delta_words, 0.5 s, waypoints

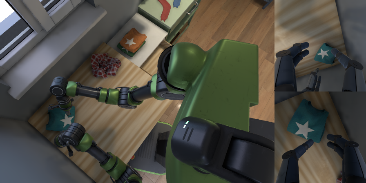R -409 1011 201, -39 92 2, -46 -22 86, 36, tips 0 -27 146, 12 26 147, -12 26 146. L -331 965 18, -9 99 6, -93 -6 -37, 60, tips 0 39 146, 12 -38 146, -12 -38 147. Base. Camera 1918, 3 96 28, 100 -3 0

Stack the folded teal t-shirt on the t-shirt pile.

R right 2 down 32 near 36 tipaway 16 ccw 33 tipleft 8t500500500i500500500m500500500 L right 41 up 7 near 25 tipaway 5 ccw 16 tipleft 2 open 1t500500500i500500500m500499500
